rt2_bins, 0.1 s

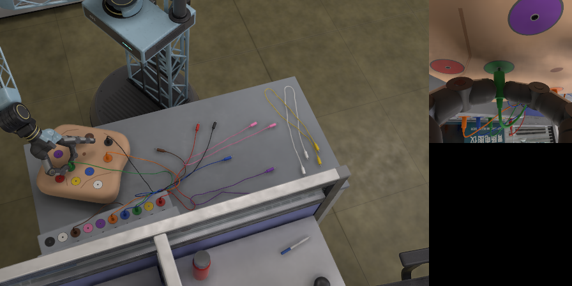R 639 321 104, -20 59 -78, -97 -22 8, 5, tips 0 -16 158, 30 116 164, 0 12 159, -30 117 163. Base. Camera 952 1186 1811, -39 -28 -88, -67 74 6

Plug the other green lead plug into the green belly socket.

0 128 128 126 128 128 128 255 128 128 128 128 126 129 128 128 128 128 126 129 128 128 128
